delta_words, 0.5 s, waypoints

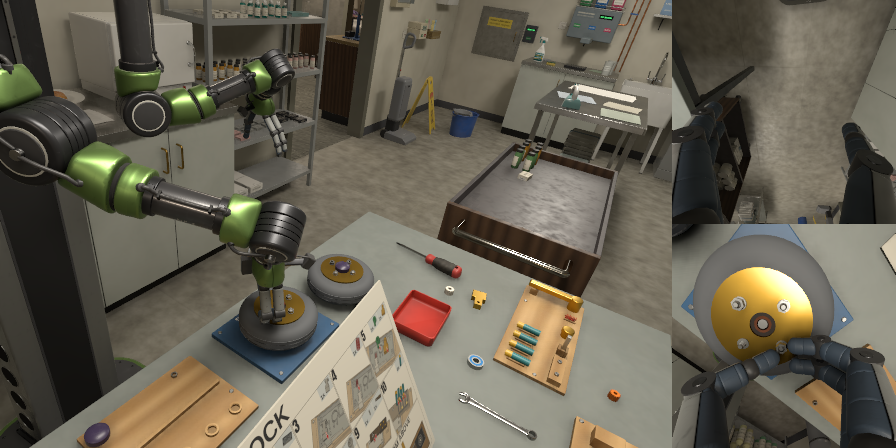R -64 570 622, 3 100 0, 34 0 -94, 8, tips 0 -13 129, 12 12 130, -12 12 130. L -161 455 1223, 9 99 10, -79 1 61, 126, tips 0 75 145, 12 -74 147, -12 -74 147. Base. Camera 648, 6 50 86, 99 -12 0

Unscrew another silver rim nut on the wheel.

R right 0 close 8t500505499i500496500m500495500 L right 0 B500500500
